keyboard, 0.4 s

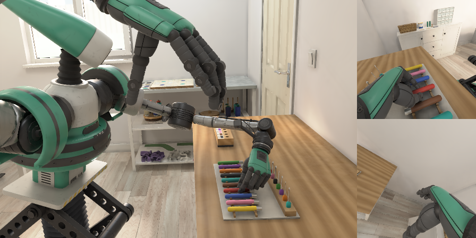R -13 88 410, 0 100 0, 97 0 -26, 96, tips 15 -12 123, 21 106 124, 4 106 125, -13 107 122, -28 104 102. L 169 495 890, -49 87 -7, 2 9 100, 2, tips 15 -34 125, 16 -58 125, 6 -44 73, -10 -40 65, -21 -39 59. Base. Camera 522, -1 28 96, 100 5 0

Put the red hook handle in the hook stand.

L> r9 x2 middle 0 0 -2 ring 0 0 -2 little 1 -1 -2
